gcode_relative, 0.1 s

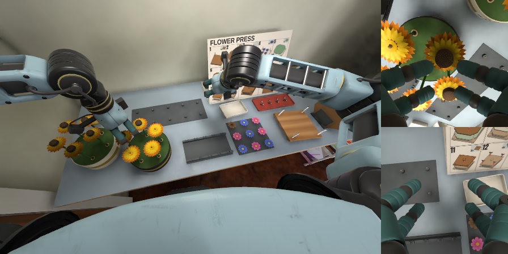R 488 -170 182, 55 -1 -84, -2 -100 0, 58, tips 19 -37 131, 19 37 131, -19 37 131, -19 -37 131. L 352 175 174, 0 0 -100, 81 58 0, 23, tips 19 20 109, 19 -19 108, -19 -20 109, -19 20 109. Base. Camera 120 -10 549, 50 -7 -86, -14 -99 0

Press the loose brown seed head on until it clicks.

T1 G91 G1 X0.0 Y0.0 Z0.0 A0.0 B0.0 C0.0 S57.6
T2 G91 G1 X0.5 Y-0.2 Z-0.5 A0.0 B0.0 C0.0 S14.5
